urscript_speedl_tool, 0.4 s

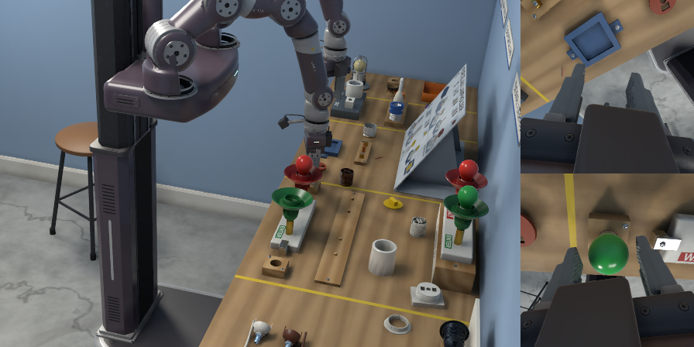R 193 930 1773, 0 100 -1, 1 -1 -100, 64. L 253 802 2004, 0 100 0, -83 0 -55, 50. Base. Camera 1792, 3 47 88, 100 -5 0

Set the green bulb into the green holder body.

speedl(in_tool([0.000, 0.001, 0.014, 0.00, 0.00, 0.00]), a=5) # right
rq_move(80) # right
speedl(in_tool([0.000, 0.000, 0.000, 0.00, 0.00, 0.00]), a=5) # left
rq_move(120) # left
set_base([0.000, 0.000, 0.000])
